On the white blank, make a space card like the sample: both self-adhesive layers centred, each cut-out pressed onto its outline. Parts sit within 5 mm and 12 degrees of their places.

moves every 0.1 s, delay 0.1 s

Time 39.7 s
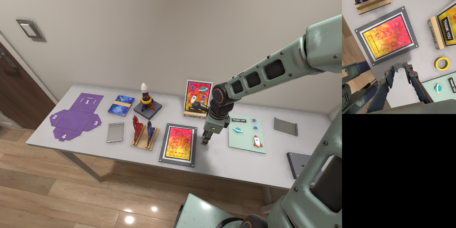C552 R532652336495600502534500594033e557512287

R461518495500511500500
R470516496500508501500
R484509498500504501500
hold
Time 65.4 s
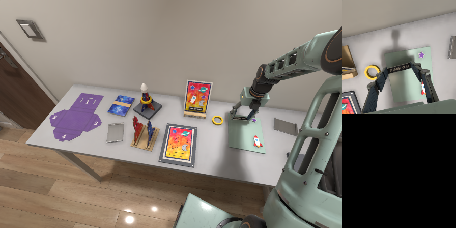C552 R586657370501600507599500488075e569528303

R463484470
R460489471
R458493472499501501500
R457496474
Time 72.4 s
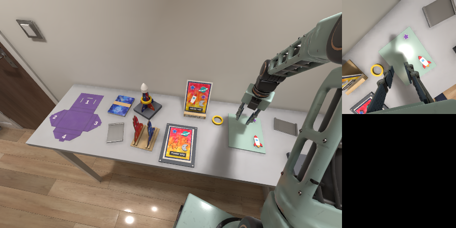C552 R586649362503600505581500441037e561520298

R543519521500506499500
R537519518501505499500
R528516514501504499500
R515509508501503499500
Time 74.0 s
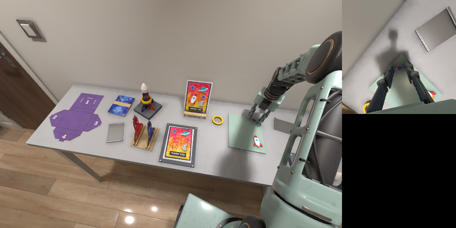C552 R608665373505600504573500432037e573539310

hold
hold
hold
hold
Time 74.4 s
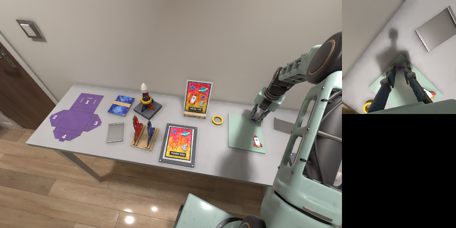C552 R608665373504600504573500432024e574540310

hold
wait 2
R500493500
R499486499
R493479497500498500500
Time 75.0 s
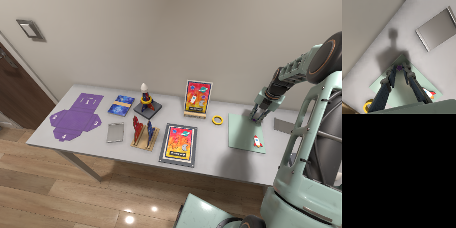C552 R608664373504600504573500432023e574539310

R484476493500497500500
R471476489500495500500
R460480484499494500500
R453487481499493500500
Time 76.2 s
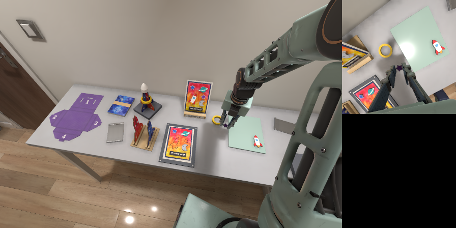C552 R559650354503600506589500455023e550514293

R449499487500492501500
R450502488499492501500
R449505488499492501500
R450511488500493500500
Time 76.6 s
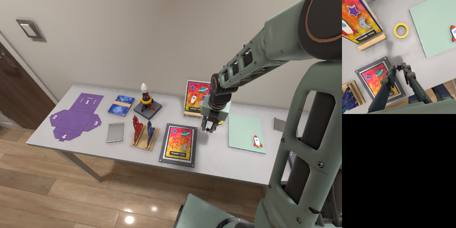C552 R537649348502600506594500466023e540511290

R454517488500493500500
R465522491500494501500
R478523494500496501500
R490515497
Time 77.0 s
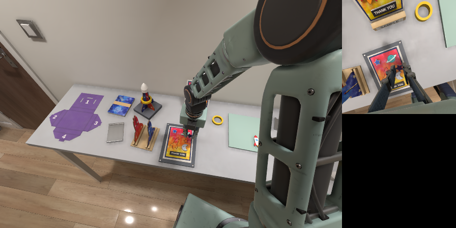C552 R518656343502600506597499476023e531513293

hold
R500500500
hold
R500501501
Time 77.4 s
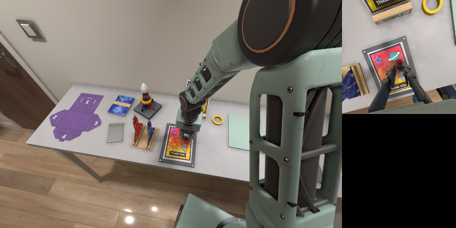C552 R515660343501600506597500477023e529515295

R500505501
R500510500
R500510500
R500507500500500500510
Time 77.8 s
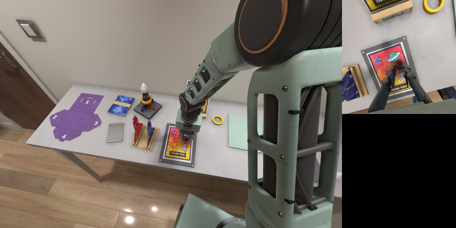C552 R515662343501600506597500478023e528517297

R500503500500500500507
R500501500
hold
R500500500
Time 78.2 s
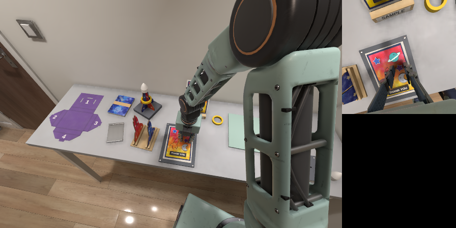C552 R515664343501600506597500478030e528518298

R500496500
R501492500500500500490
R501493500500500500470
R500497500
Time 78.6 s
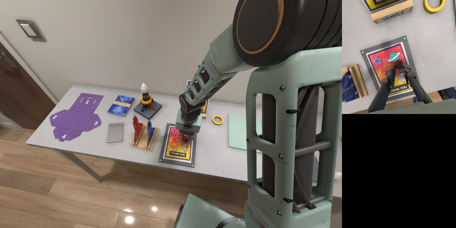C552 R515662343501600506597500478019e528517297

hold
hold
hold
R500501500
R500505500
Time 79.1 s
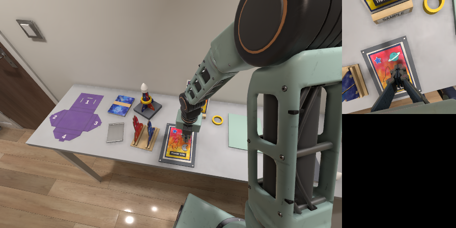C552 R515662343501600506597500478000e528516297

R500509500
R500507500
hold
hold
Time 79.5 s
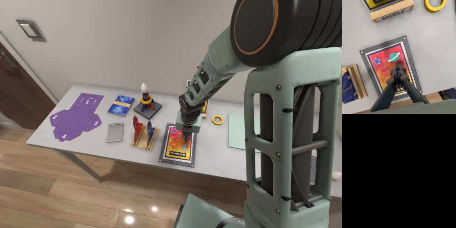C552 R515664343501600506597500478000e528517298

R500496500
R502488500
R509479500500499500500
R517474502500499500507
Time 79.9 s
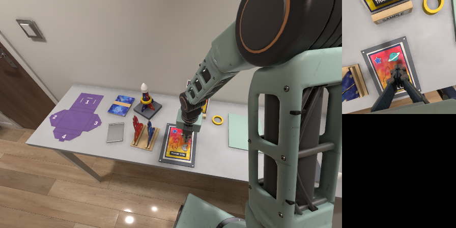C552 R516660343501600506598500478000e529516296

R530474503499498500500
R542479503498498500509
R549486503497498501500
R551492503498498501507
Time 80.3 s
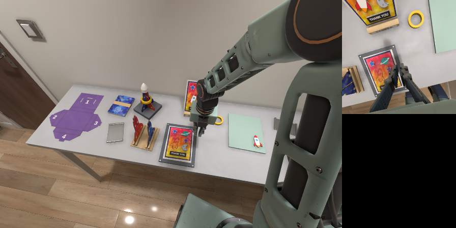C552 R530650344501600505598500480008e538510289

R550494503498498500500
R550495501498498500507
R552495502498497500500
R552496502498497499507
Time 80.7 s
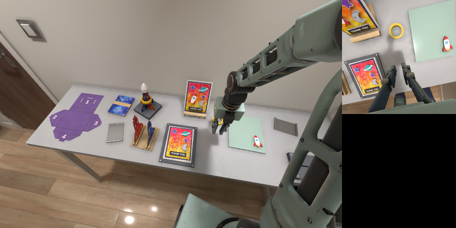C552 R553647344499600501599501484021e549510287

R551501501498498499500
R550506500498498500506
R550511500498498500500
R549514499498498499500
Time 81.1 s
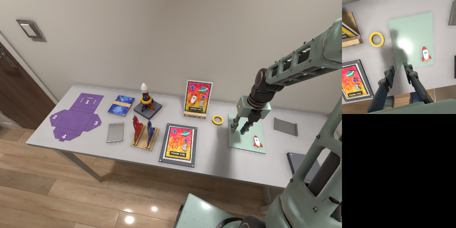C552 R575648345499600498599501488032e560513288

R548518498498498499500
R546519498498498500500
R539518499499498500500
R530515499499499499500
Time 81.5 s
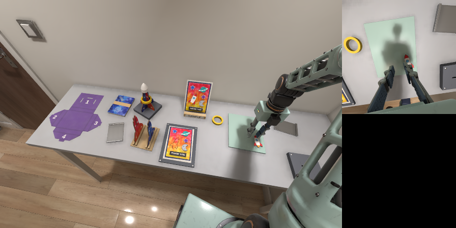C552 R596656344499600495600501491032e572520293

R516508499
hold
hold
hold
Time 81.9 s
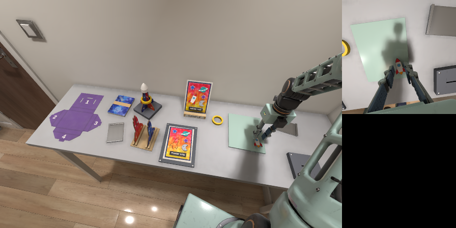C552 R602659343499600494600500491033e576524294

R500507501
R500514501
R500515500
R500510500
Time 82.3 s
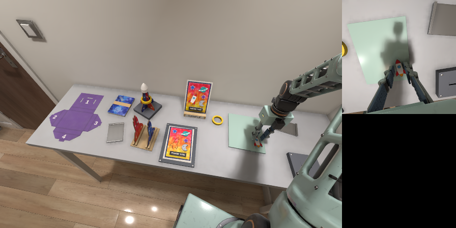C552 R601663344500600494600500491033e577526296

R500505500
hold
hold
R500500500500500500468
hold
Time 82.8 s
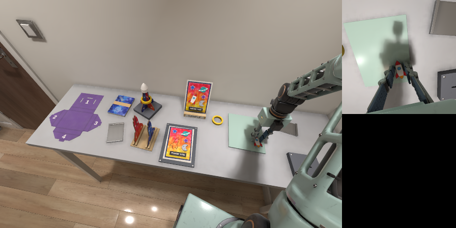C552 R602665344500600494600500491032e578528297

hold
hold
hold
hold
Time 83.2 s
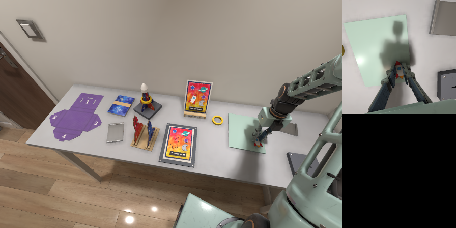C552 R602665344500600494600500491021e578528297

hold
hold
R500493500
R498485500
R491478500
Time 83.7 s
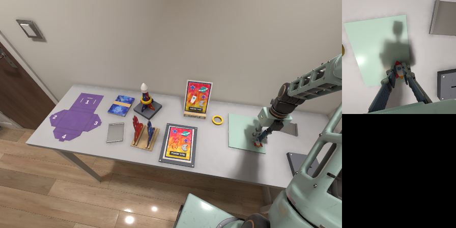C552 R602664344500600494600500491021e577527297

R483475500500502500500
R469477499499504500500
R457480499499505501500
R450487499499505501500
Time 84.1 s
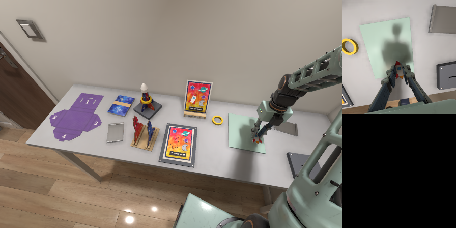C552 R594654344500600494599500488021e571520293

R448493499500506500500
R448497499500506500500
R448499499500506501500
R448499499500506501500
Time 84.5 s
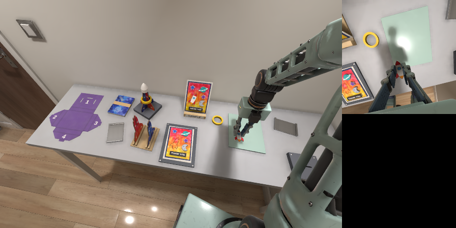C552 R572650343500600494598499480021e559514291

R448499499500506501500
R448498499500506501500
R448497498499506501500
R448498499499506500500
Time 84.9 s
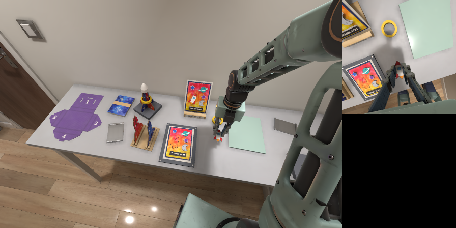C552 R549649343498600495596500471021e548512291

R448500499500506500500
R448504499500506501500
R449507498500506501500
R450513499500506501500
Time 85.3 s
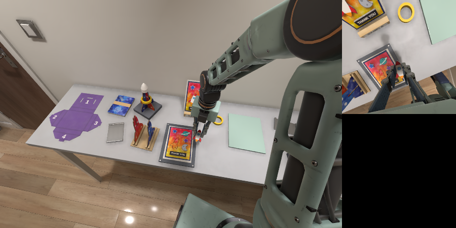C552 R526649343498600494592499462021e538512292

R453517500501505501500
R465522500500504501500
R477522499500503500500
R489514500
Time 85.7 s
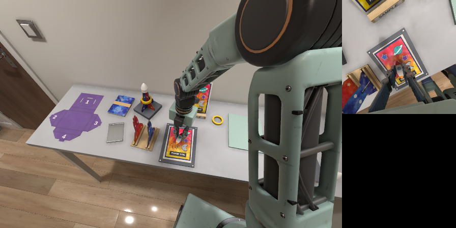C552 R506657342498600494589499455021e528517297

R496505500
hold
hold
hold
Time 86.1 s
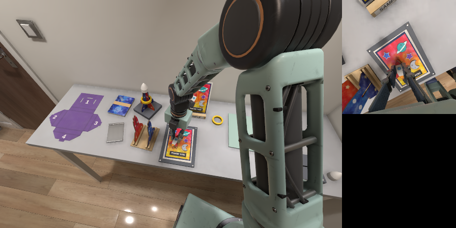C552 R503660343498600494589500454021e525519300

R501505499
R501510499
R501510500500501500500
R500507501500501501510
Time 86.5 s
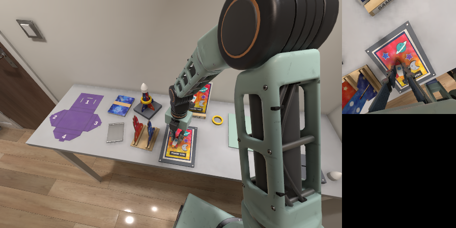C552 R503663342498600494589500454021e525520301

R500503500500500501507
R500501500
hold
hold
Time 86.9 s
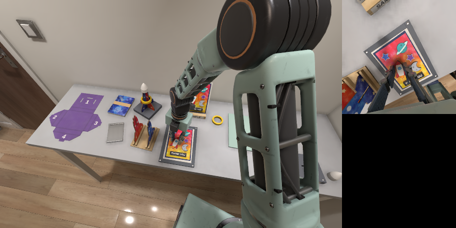C552 R503664342497600494588500453028e525521302

hold
R500500499
R498496497
R497492494
R498493495
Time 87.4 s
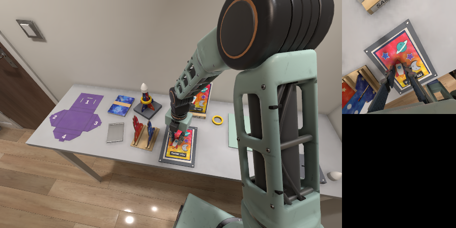C552 R503663341497600494588500453028e525521301

hold
hold
R500500501500500500472
hold
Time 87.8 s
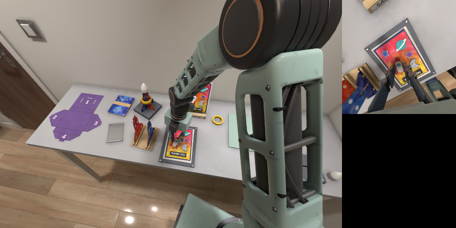C552 R503662341497600494588500453028e525519300

R500500500
hold
hold
hold
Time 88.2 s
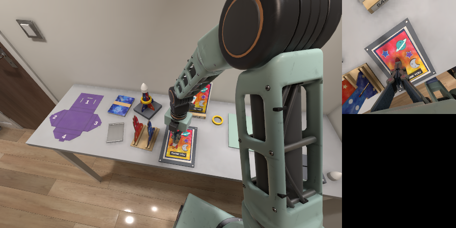C552 R503662341497600494588500453000e525519300

R500501500
R500505500
R500508500
R500506500
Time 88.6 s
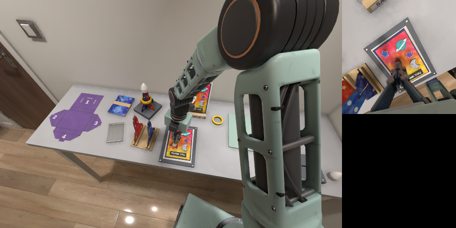C552 R503663341497600494588500453000e525520300

hold
hold
R500496500
R500488500
R500477500e507488487
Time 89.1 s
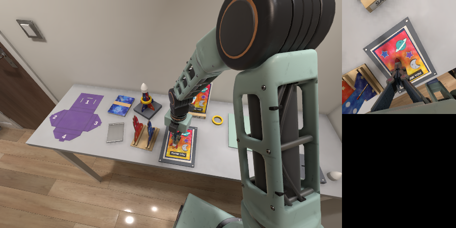C552 R503663340497600495588500453000e525520300

R500469500500500500532e509484482
R501461500
R501456497500500500540
R503456492500500500540
